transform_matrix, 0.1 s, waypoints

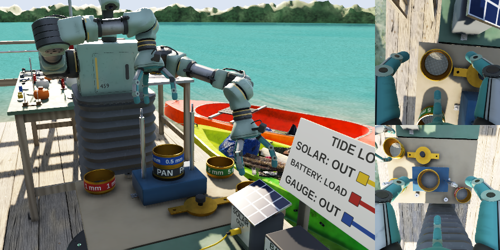R 471 52 320, 30 0 -96, -45 -88 -14, 122, tips 0 -69 147, 60 34 147, -60 34 147. L 663 309 121, 38 3 -93, 54 -82 19, 122, tips 0 70 147, 60 -35 147, -60 -34 147. Base. Camera 1502 -247 579, -88 36 -31, 38 93 0
right matrix: 0.841 -0.454 0.296 0.471 -0.475 -0.880 0.000 0.052 0.260 -0.140 -0.955 0.320; gripper: 0.122; thumb: 0.000 -0.069 0.147; index: 0.060 0.034 0.147; middle: -0.060 0.034 0.147
left matrix: 0.756 0.535 0.377 0.663 0.566 -0.823 0.033 0.309 0.328 0.188 -0.926 0.121; gripper: 0.122; thumb: 0.000 0.070 0.147; index: 0.060 -0.035 0.147; middle: -0.060 -0.034 0.147
base: 0.000 0.000 0.000

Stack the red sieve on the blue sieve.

right matrix: 0.829 -0.482 0.285 0.441 -0.500 -0.866 -0.009 -0.018 0.251 -0.135 -0.959 0.270; gripper: 0.123; index: 0.061 0.034 0.147; middle: -0.061 0.034 0.147
left matrix: 0.756 0.535 0.376 0.663 0.566 -0.824 0.034 0.308 0.328 0.187 -0.926 0.120; middle: -0.060 -0.035 0.147
